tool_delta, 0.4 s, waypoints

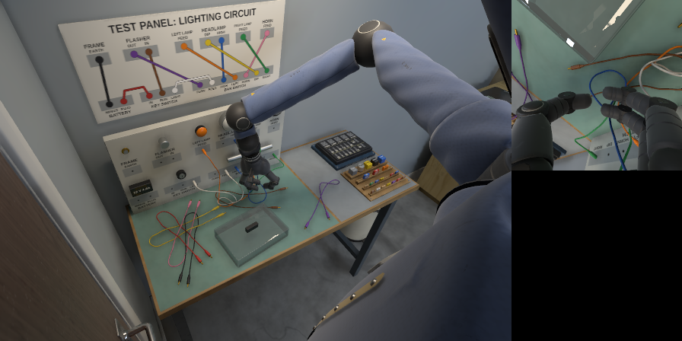R 46 832 808, 22 97 13, -94 18 29, 15, tips 0 -19 159, 15 18 160, -15 18 160. Base. Camera 912, 2 68 74, 100 -3 0

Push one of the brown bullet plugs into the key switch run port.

R519440538492523561501t500499500i500500500m500500500 B500500500
